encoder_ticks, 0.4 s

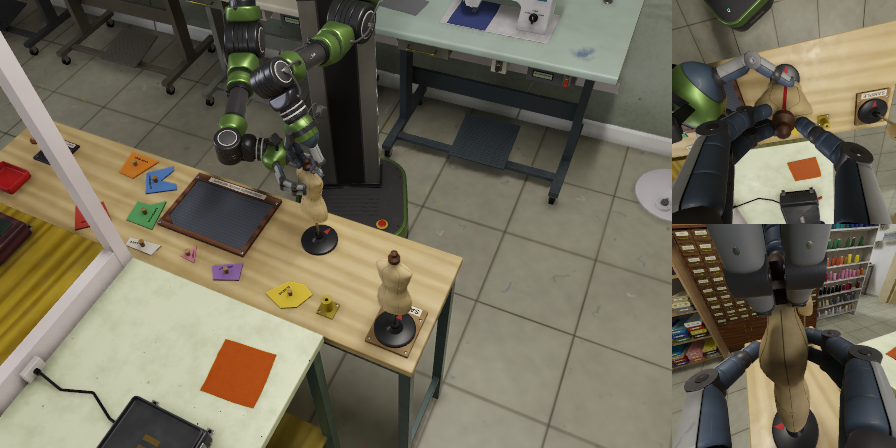R joints 2 23 58 83 -90 -3, 688 -26 240, 65 74 -17, 75 -66 0, 43, tips 0 -31 145, 12 28 146, -12 28 146. L joints -28 47 59 -38 -95 -110, 693 -25 304, -1 -1 -100, 64 77 -1, 23, tips 0 21 144, 12 -21 147, -12 -17 145. Torso joints 816. Base. Camera 1709 183 1338, -62 -10 -78, -5 100 -8
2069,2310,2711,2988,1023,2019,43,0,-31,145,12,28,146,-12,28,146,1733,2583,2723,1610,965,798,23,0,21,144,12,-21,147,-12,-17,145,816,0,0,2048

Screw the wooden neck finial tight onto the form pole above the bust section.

2068,2308,2713,2988,1023,2020,28,0,3,132,12,0,135,-12,2,137,1731,2639,2618,1584,874,988,12,0,12,142,12,-10,144,-12,-14,144,816,0,0,2048
